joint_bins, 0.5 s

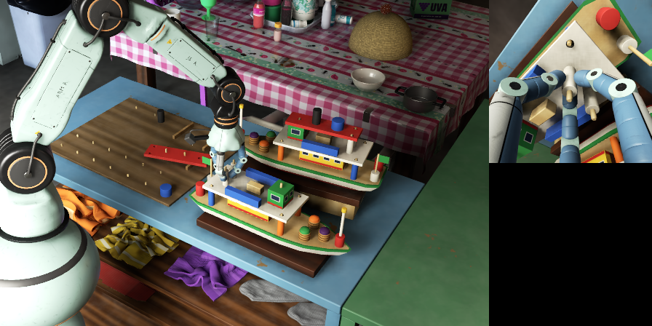R joints 36 22 109 4 45 -54, 371 -272 165, -1 0 -100, 96 27 -1, 12, tips 0 -15 146, 12 6 147, -12 6 147. Torso joints 310. Base. Camera -726 -1010 1124, 70 43 -57, 54 -84 3

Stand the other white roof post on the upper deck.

128 128 128 128 128 128 37 128 117 131 140 135 133 116 135 133 128 128 128 128
